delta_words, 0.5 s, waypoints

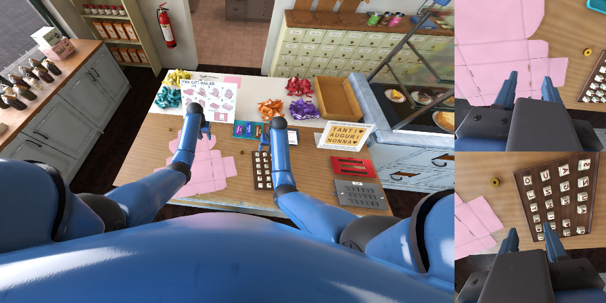R 217 764 434, -6 100 -1, 100 6 -6, 45. L -133 760 514, 9 100 -2, 99 -9 -7, 45. Base. Camera 978, 0 88 48, 100 0 0

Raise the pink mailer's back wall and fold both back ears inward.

R left 3 up 5 away 67 tipaway 1 cw 1 tipleft 3 L left 9 up 1 away 13 tipaway 1 B500500500
